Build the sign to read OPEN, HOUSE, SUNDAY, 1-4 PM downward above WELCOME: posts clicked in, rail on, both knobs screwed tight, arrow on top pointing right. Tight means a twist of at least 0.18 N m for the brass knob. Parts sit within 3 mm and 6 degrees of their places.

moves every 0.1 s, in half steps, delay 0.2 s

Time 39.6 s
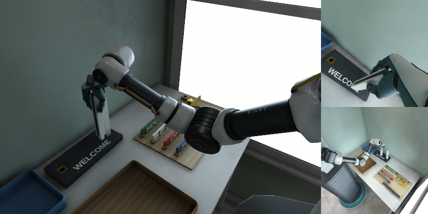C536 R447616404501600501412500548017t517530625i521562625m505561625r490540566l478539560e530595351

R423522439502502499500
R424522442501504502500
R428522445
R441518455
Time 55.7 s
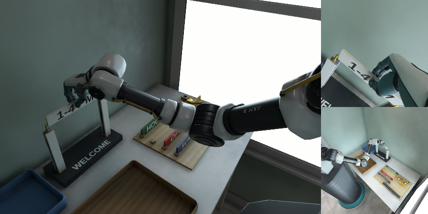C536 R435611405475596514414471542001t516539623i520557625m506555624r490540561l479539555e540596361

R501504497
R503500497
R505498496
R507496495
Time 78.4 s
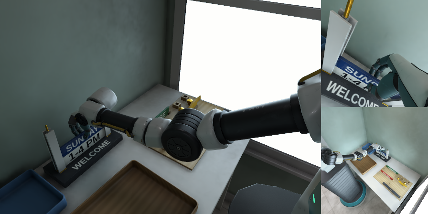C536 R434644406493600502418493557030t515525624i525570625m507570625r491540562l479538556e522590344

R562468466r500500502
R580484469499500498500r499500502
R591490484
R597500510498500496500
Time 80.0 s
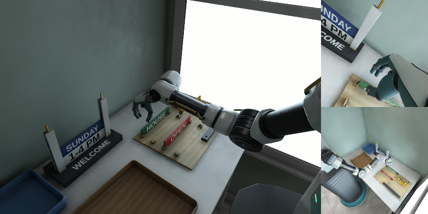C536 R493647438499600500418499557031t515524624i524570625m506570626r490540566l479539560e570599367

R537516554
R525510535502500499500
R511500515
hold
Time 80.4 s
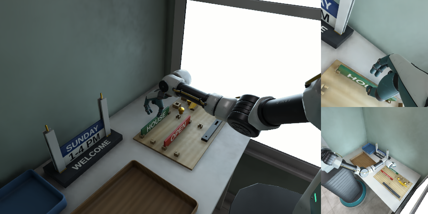C536 R503653452499600499418500557031t515524624i524570625m506570626r490540566l479539560e567593373

hold
hold
hold
R503508497
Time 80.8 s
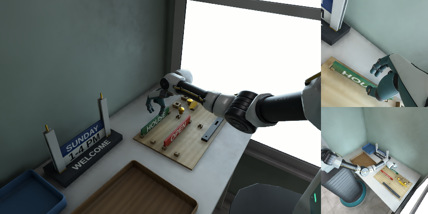C536 R503653453500600500418500557031t515524624i524570625m506570626r490540566l479539560e566593373

R503522497
R500534496
R500538496500502500500
R500532496
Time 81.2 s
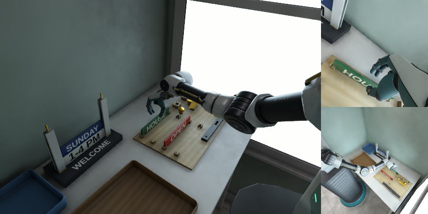C536 R504657453500600500418500557031t515524624i524570625m506570626r490540566l479539560e564593373

R500520496
R501506497502500499500
hold
hold
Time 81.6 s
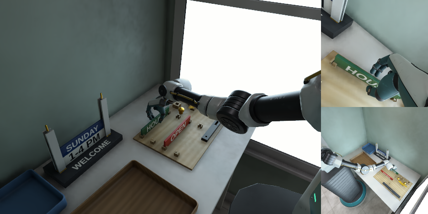C536 R503664453500600499418500558031t515524624i524570625m506570626r490540566l479539560e559592372

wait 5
Rt500505500i500495500m500494499
hold
R502496495i500495500m500494500
Rt499504500i500495500m500495500
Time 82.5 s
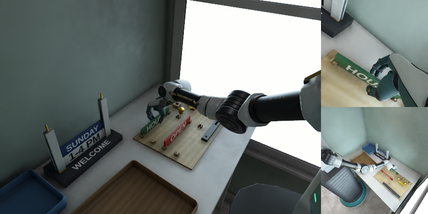C536 R504664453500600500418500558026t516526624i524568625m506567625r490540566l479539560e559592372

Rt499504500i500495500m500495500
Rt500504500i500495500m500495500
Rt500504500i500495500m500495500
Rt500504500i500495500m500496500
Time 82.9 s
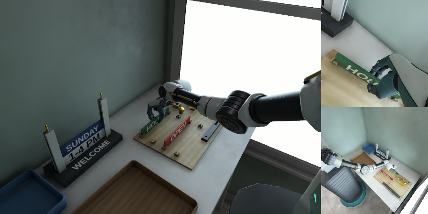C536 R504664453500600500418500558016t515531624i524562625m506561625r490540566l479539560e560592372

Rt500504500m500497500
Rt500501500i500499500m500499500
Rt501511496i499495498m500495497r500500499l500500499
Rt503523490i497489495m499489494r500500497l500500497
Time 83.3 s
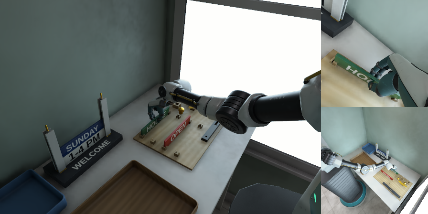C536 R504664453500600500418500558006t515535625i524557626m506557626r490540566l479539560e559592372

Rt504529486i497485493m499485492l501500497
Rt504528486i497485493m499485492r500500497
Rt504529485i497484493m499484491r500500498l502499497
hold
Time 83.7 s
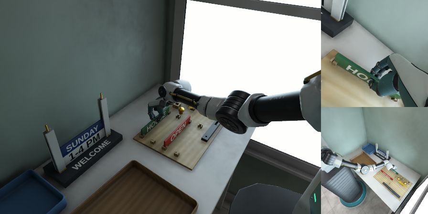C536 R504664453500600500418500558002t515539623i524556625m507556625r490540563l479539557e560592372

Rl501499498
hold
hold
hold
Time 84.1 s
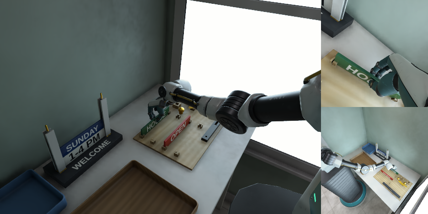C536 R504664453500600500418500558002t515539623i524556625m505556625r490540562l480538554e560592372

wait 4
R500480496
R500464496
R500444494
R494428492
R477416481
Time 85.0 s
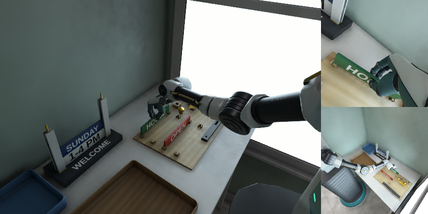C536 R503658453500600500418500558002t515539623i524556625m505556625r490540562l480538554e564594372

R459412469
R447412461
R441420457
R437424457
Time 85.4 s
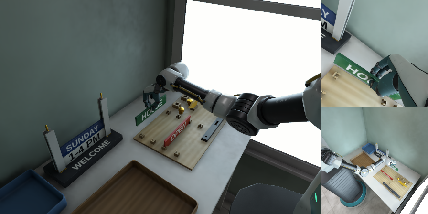C536 R496640448500600500418500558002t515539623i524556625m505556625r490540562l480538554e566594372

R436426455500498500500
R435428453
R435432453
R433434452
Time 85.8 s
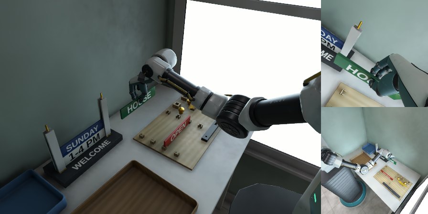C536 R484627440500600500418500557002t515539623i524556625m505556625r490540562l480538554e560594370

R430434451
R429436449
R429440449
R429442449500498500500
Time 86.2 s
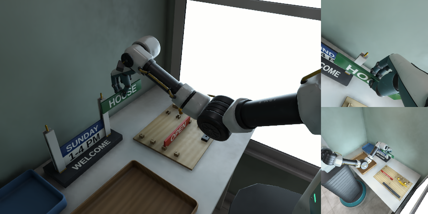C536 R467612429500600500418500557002t515539623i524556625m505556625r490540562l480538554e541591364

R429446447
R425450444
R421456444
R421468444
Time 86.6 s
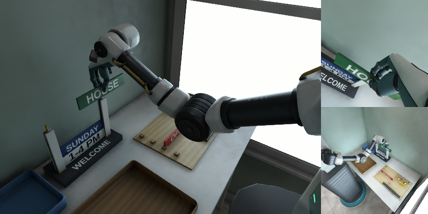C536 R453602419500600500418500557002t515539623i524556625m505556625r490540562l480538554e529587359

R426486446
R447512459
R470530475
R492526490
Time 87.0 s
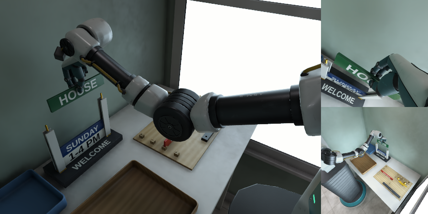C536 R435599407501600500418500557002t515539623i524556625m505556625r490540562l480538554e515577348

R500508496
hold
hold
R502502495508498514500
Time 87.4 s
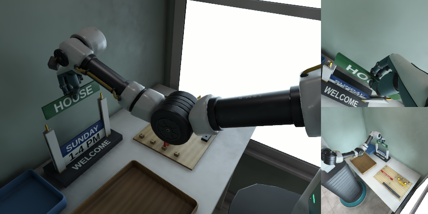C536 R434602407500600500418500557002t515539623i524556625m505556625r490540562l480538554e514578347

R506508493515498526500
R511520491516498528500
R511528491516500524500
R510534492515500520500
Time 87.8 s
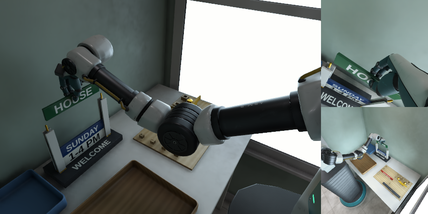C536 R434605406486599508418484555002t515539623i524556625m505556625r490540562l480538554e521589345

R507532491512500519500
R506522493507500512500
R503512497
R501504497
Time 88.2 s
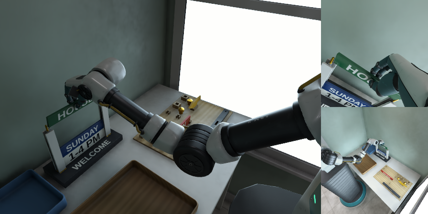C536 R435612405474595516421469553002t515539623i524556625m505556625r490540562l480538554e529598340

R501504497
R503500497
R505498496
R504498494
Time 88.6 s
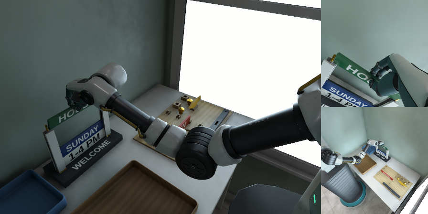C536 R435613405474595517421469553002t515539623i524556625m505556625r490540562l480538554e529599340

R504498494499500498500
R497496499493500488500
R491496504484500476500
R488500507480500472500
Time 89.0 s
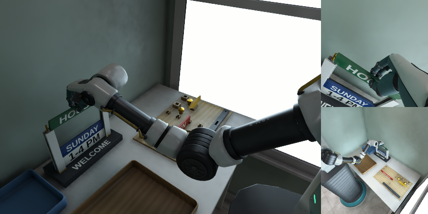C536 R436614405477596514420473554002t515539623i524556625m505556625r490540562l480538554e528598341

R490502506482500473500
R494504502489500483500
R499504498
R502502495
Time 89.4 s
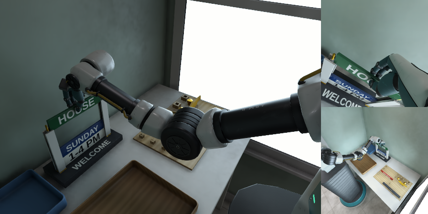C536 R434615406494600503417494556002t515539623i524556625m505556625r490540562l480538554e520588345

hold
hold
hold
hold
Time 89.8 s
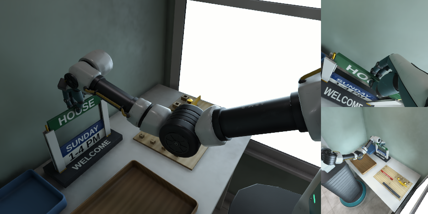C536 R434616406495600502417495556002t515539623i524556625m505556625r490540562l480538554e519586345

R501496497
hold
R502498499
hold
R501496497
hold
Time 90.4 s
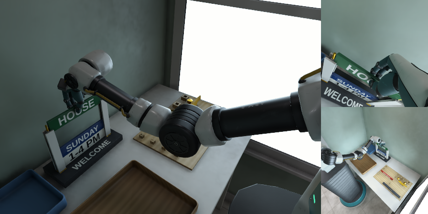C536 R434616406495600502417495556002t515539623i524556625m505556625r490540562l480538554e519586346

hold
R501506497
R499518498
R501536497
R501546497
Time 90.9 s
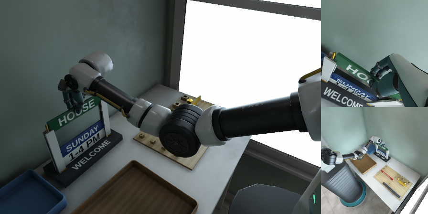C536 R434619407495600502417495556002t515539623i524556625m505556625r490540562l480538554e519586346

R501554497
R501552497
R500544496
R502534495
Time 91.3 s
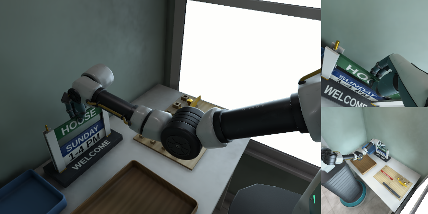C536 R434630407495600502417495556002t515539623i524556625m505556625r490540562l480538554e520588345

R503520497
R501510497
R501502497
R501498497
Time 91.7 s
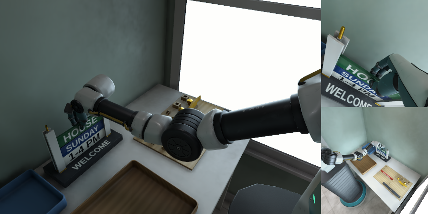C536 R434636407495600502417495556002t515539623i524556625m505556625r490540562l480538554e520588345

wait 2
Rt503522490i497488495m500488494l499500500
R501498497t501508497i499496498m500496498l499500500
Rt500499500i500501500m500501500l501500500
R501496497t500497500i501503500m500503500l501500500
R501484497t500496500i500505500m500505500
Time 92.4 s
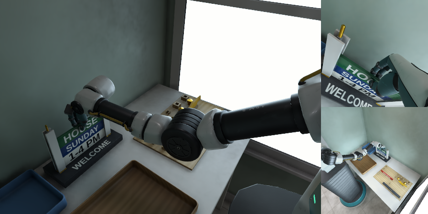C536 R434637407495600502417495556004t515537623i524557625m504556625r490540562l479538555e520588345

R503466497t500487501i501514500m501514500r500500502l500500502
R507446495i500512500m501512500l500500503
R516438491i500508500m501508500r500501503
R546450485i499502500m501502500r500500502
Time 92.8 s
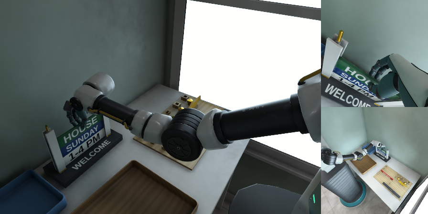C536 R434631406495600502417495556026t515527624i525568625m505568625r490540563l479538556e521589345

R579472481499500498500t500499500r500500502l500501501
R596494491
R599506509499500498500l500501501
R600516522l500500501
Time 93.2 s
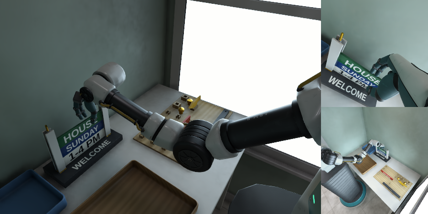C536 R448624404495600502417495556032t515524624i524570625m506570625r490540565l479538558e532599344

R598522527498500496500l500500501
R594524528
R592526529
R592526534
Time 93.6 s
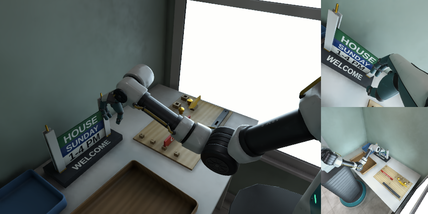C536 R469629410497600501417497556032t515524624i524570625m506570625r490540566l478539559e551607350

R592528534499502498500
R590530534
R588530535499500498500
R586530536
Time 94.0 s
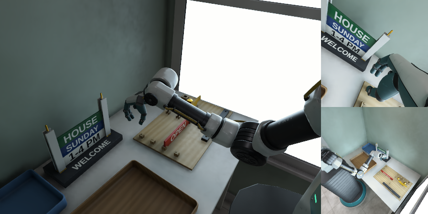C536 R486635416497600501418497557032t515524624i524570625m506570625r490540566l478539559e568607357

R587532538499500498500
R585534539
R585532539
R585532539499502498500
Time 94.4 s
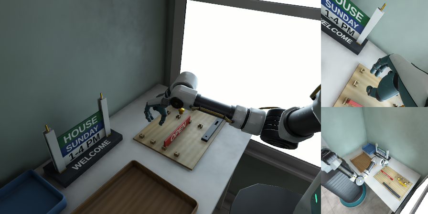C536 R508644426499600500417499556032t515524624i524570625m506570625r490540566l478539559e595598367

R583534539
R570528534
R551520524
R527510513
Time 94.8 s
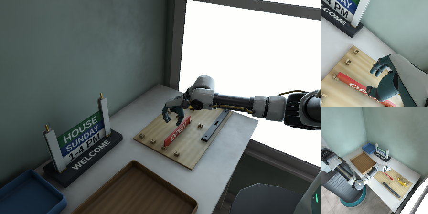C536 R523651434499600500418500557032t515524624i524570625m506570625r490540566l478539559e605590371

hold
hold
hold
hold
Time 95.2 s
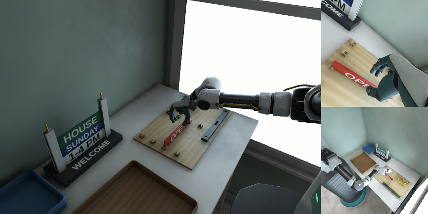C536 R528653436499600500418499557032t515524624i524570625m506570625r490540566l478539559e609586373

hold
R499498498
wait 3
R498508496
R498522496
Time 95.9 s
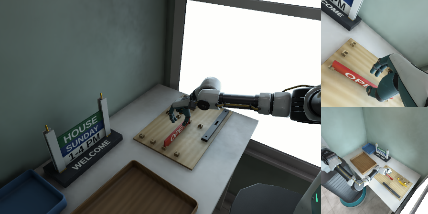C536 R528653436499600500418500557032t515524624i524570625m506570625r490540566l478539559e609586372

R498536496
R498542496
R498536496
R498522496
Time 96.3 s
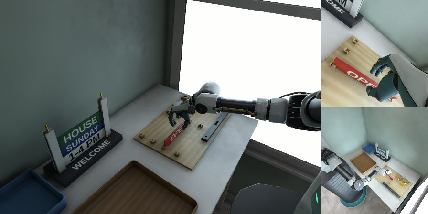C536 R528661436499600500418500557032t515524624i524570625m506570625r490540566l478539559e605592369

R499508498
R499500498
hold
hold
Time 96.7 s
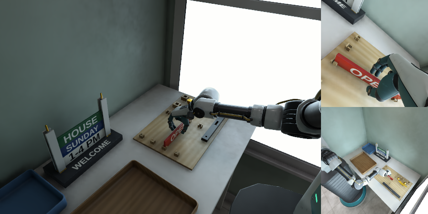C536 R528664436499600500418500557032t515524624i524570625m506570625r490540566l478539559e603594368

Rt500505500i500496500m500496500
R499498498
Ri500496500m500496500
Rt500504500i500496500m500496500
Ri500496500m500496500
Rt500504500i500496500m500496500
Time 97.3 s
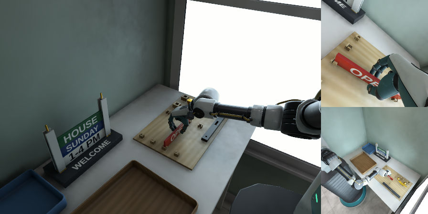C536 R528664436499600500418500557023t515528624i524566625m506566625r490540566l478539559e603595367

Rt500503500i500496500m500496500
Rt500504500i500496500m500496500
Rt500504500i500496500m500496500
Rt500504500i500495500m500496500
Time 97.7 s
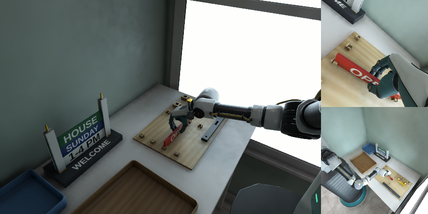C536 R528664436499600500418500557014t515532624i524561625m506561625r490540566l478539559e603595367

Rt500504500m500496500
Rt500505498i499498499m500498499
Rt502522491i498490496m500491495r500500498l501501499
Rt505536480i496483491m499484490r500500497l501501497
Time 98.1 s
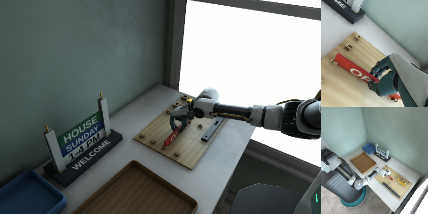C536 R528664436499600500418500557006t515536625i524557626m506557625r490540566l478539559e603595367

Rt505537479i496481491m499482490l501499496
Rm498482490
Rt506535480
Ri503480491
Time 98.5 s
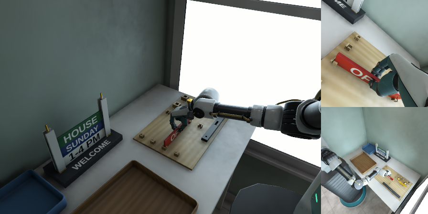C536 R528664436499600500418500557002t514540623i517556624m505556624r490540563l479539556e603595367

Rl501500499
Ri501481491
hold
hold
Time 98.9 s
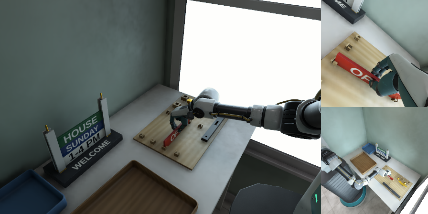C536 R528664436499600500418500557001t515540623i523556625m506556624r490540563l479538555e603595367

hold
R501496497499500498500
hold
hold
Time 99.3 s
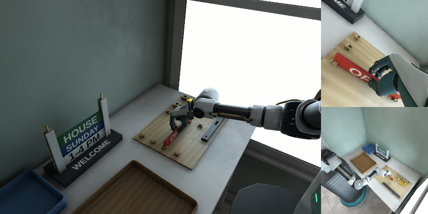C536 R528664436499600500418500557001t517539623i529555624m506555624r490540563l480538555e603595367

hold
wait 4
R501482497500500500500
R498466496
R494448496
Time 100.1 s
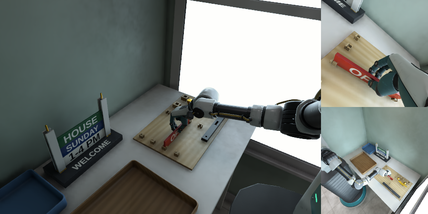C536 R528663436500600500418500558001t517539623i529555624m506555624r490540563l480538555e604594368

R484436492
R459426484
R435426479
R423428475
